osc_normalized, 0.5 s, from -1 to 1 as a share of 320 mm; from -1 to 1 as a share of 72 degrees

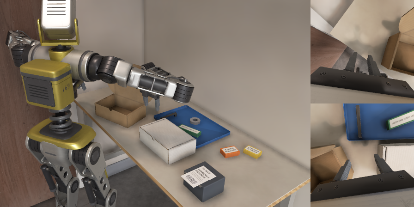R 340 -279 124, 12 -4 -99, -38 -93 -1, 70. L 381 175 133, 39 -5 -92, -17 -99 -2, 31. Base. Camera -962 -825 865, 82 33 -46, 38 -93 1

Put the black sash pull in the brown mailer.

[0.223, -0.190, -0.003, 0.026, 0.070, -0.090, 0.17, -0.001, 0.008, 0.001, 0.000, 0.000, 0.000, 0.43, 0.000, 0.000, 0.000]
